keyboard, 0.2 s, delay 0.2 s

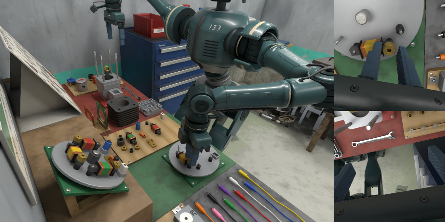R -227 266 1013, 0 100 0, -62 0 79, 110. L 99 466 461, -1 100 0, 27 0 -96, 24. Base. Camera 525, 3 54 84, 100 -5 0

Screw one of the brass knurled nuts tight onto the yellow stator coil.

-
